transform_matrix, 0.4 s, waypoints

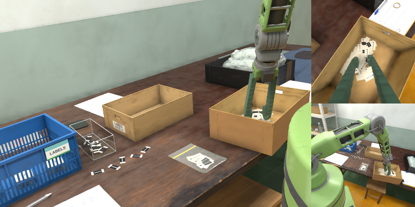R 88 -736 813, 1 -37 -93, -100 -3 0, 40. Camera 314 288 1282, 12 -92 -37, -99 -10 -9
matrix: 0.025 -1.000 0.009 0.088 -0.928 -0.027 -0.373 -0.736 0.373 0.001 -0.928 0.813; gripper: 0.040

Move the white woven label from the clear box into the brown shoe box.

matrix: 0.025 -1.000 0.009 0.088 -0.928 -0.027 -0.373 -0.733 0.373 0.000 -0.928 0.855
